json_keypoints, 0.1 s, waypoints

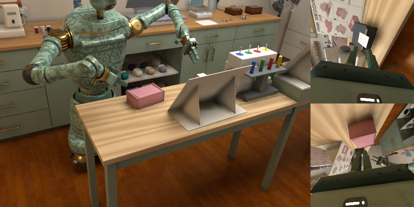R 582 -103 906, 3 80 -60, -100 4 0, 7. L 538 423 901, 81 -13 -57, -56 11 -82, 28. Base. Camera 1584 -718 1515, -66 54 -52, 61 79 5
{"right": {"points": [578.6, -199.6, 977.4, 595.4, -103.8, 905.9, 568.2, -102.9, 906.0]}, "left": {"points": [440.7, 438.1, 969.9, 524.4, 425.2, 881.6, 551.5, 420.1, 921.2]}, "base": [0.0, 0.0, 0.000]}

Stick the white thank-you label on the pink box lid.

{"right": {"points": [578.5, -200.1, 975.6, 596.1, -103.4, 905.4, 567.5, -102.3, 905.5]}, "left": {"points": [454.9, 437.5, 937.7, 538.9, 424.1, 849.6, 565.9, 419.3, 889.3]}, "base": [-0.2, 0.0, 0.000]}
